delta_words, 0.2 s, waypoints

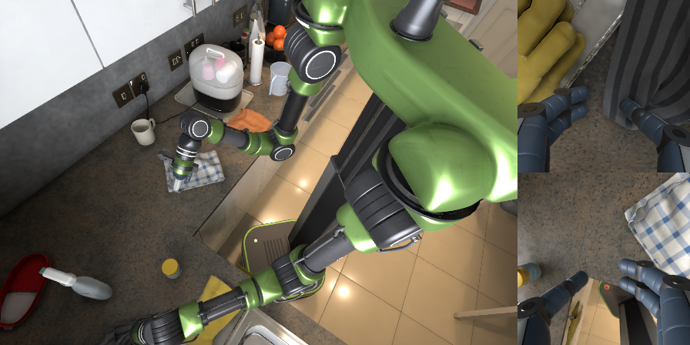R -199 800 451, -20 98 -5, 21 9 97, 35, tips 0 -26 145, 12 25 147, -12 25 147. L -232 968 12, -3 100 -2, -100 -3 -5, 35, tips 0 27 145, 12 -25 147, -12 -25 146. Base. Camera 1903, 7 84 54, 100 -9 0

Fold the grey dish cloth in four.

R right 0 close 1i500500500m500500500 L down 5 tipaway 0 open 1t500500500i500500500m500500500 B500500500
